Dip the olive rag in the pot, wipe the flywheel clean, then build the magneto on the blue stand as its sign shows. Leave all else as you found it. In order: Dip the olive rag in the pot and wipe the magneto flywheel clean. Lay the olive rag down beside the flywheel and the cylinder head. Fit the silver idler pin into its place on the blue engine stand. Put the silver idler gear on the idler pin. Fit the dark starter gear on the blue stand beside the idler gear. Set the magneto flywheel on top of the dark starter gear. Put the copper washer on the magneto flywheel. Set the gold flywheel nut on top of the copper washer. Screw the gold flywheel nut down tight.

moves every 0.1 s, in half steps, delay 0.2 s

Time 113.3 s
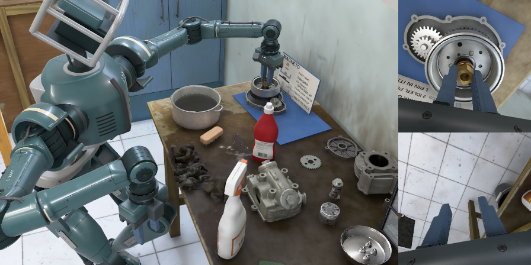C538 R470708421500600500561500579040e401669397 L566728623500600501451499587021e493681640

L496500502498612499500
L498500503498612499500
L498500503498612499500
L498500503498612499500
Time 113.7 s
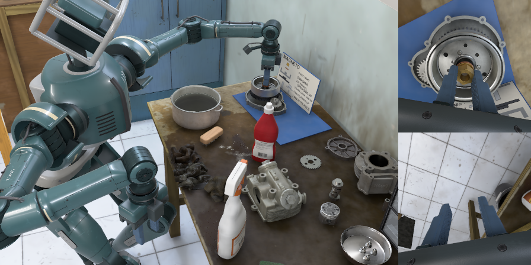C538 R470709421500600500561500579040e401669397 L566728623500600501531499595021e493681640

Re502500501 L498500503498612499500e495492504
L497500505498612499500
L499500506498610499500
L499500506498610499500
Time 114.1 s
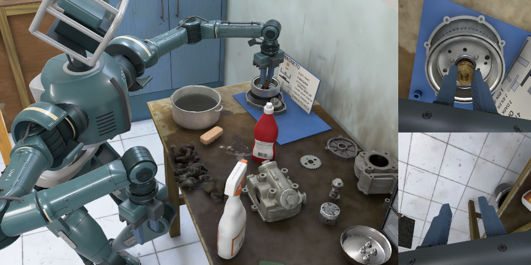C538 R470708421500600500561500579040e401669397 L566728622500600501591500541021e493681640

L500500504498610499500
L500500504498612499500
L501500505498612499500
L501500505498610499500
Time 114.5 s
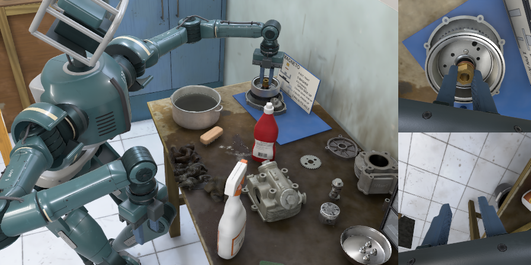C538 R470708421500600500561500579040e401669397 L566728622500600501592500461021e493681640

L501500505498610499500
L502500504498604499510
L502500504498566499500
hold
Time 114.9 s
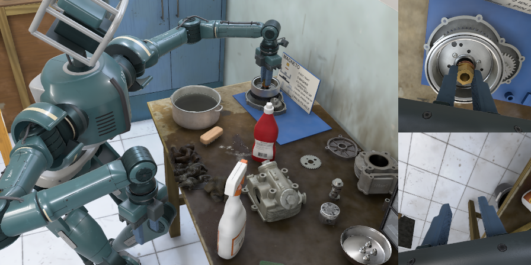C538 R470708421500600500561500579040e401669397 L565728623500600501533501406021e493681641

hold
L500500500500500500500
L500502500
hold
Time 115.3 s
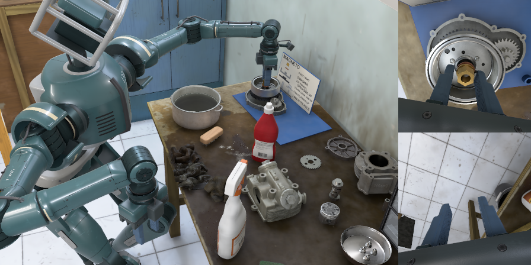C538 R470708421500600500561500579040e401669397 L566728623501600500505500400031e493681641

hold
hold
Re502500501 L500500500500454500500e499492502
L500500500500408500500
L500498500500390500500
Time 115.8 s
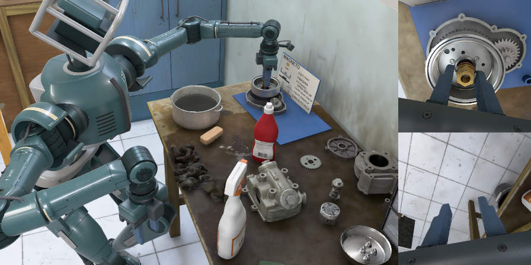C538 R470708421500600500561500579040e401669397 L566728623501600500505500400031e493681641

L500500500499388502500
L500500500499388502500
L500500500500388500500
L500500500500388500500
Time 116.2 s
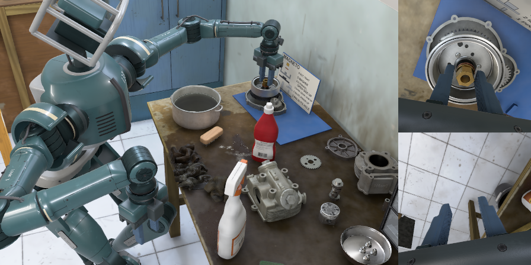C538 R470708421500600500561500579040e401669397 L566728623500600500571500429031e493681641

L500500500500388500500
L500500500499388502500
L500500500499388502500e502496501
L500500500499390502500
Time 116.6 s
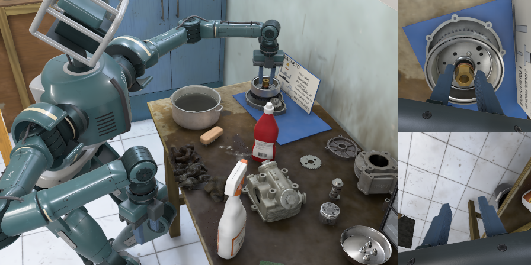C538 R470708421500600500561500579040e401669397 L566728623501600500600499505031e492681641

L500500500500388500500
L500500500500388500500
L500500500500388500500
L500500500499388502500
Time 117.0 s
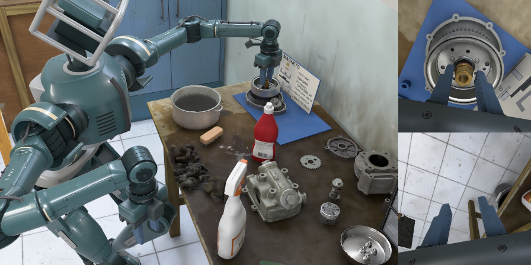C538 R470708421500600500561500579040e400669397 L566728623501600500564500577031e493681641

L500500500499388502500
L500500500499388502500e499496502
L500500500500388500500
L500500500500388500500
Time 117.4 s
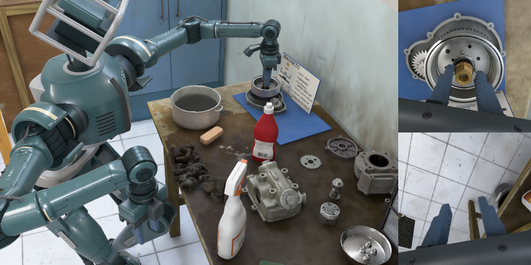C538 R470708421500600500561500579040e400669397 L566728623500600500487500599031e493682641

L500500500500390500500
L500500500499390502500
L500500500499388502500
L500500500500388500500
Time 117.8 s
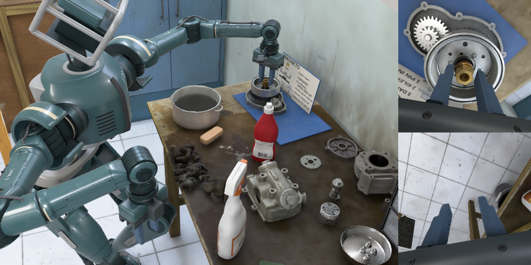C538 R470708421500600500561500579040e400669397 L566728623501600500418500557031e493681641

Re499500502 L500500500500388500500e499494502
L500500500500388500500
L499498502500396500500
L500500500500434500500
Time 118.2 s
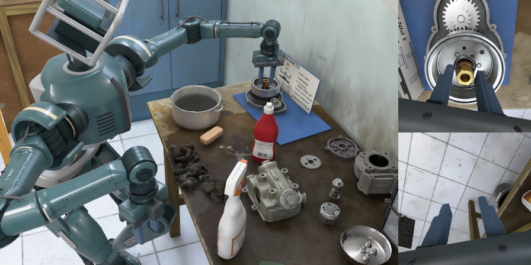C538 R470709421500600500561500579040e400669397 L566729623500600500402500478031e493681641

L500500500500476500500
hold
L500500500500500500469
hold
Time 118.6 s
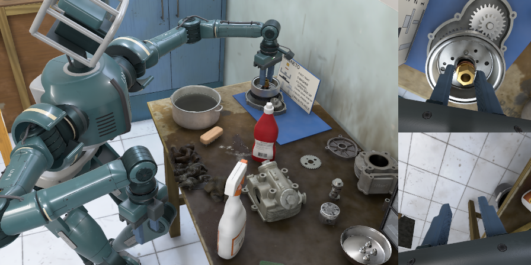C538 R470708421500600500561500579040e400669397 L566728623501600500425501434031e493681641

hold
hold
L502500501500508500500
L502500501500546500500
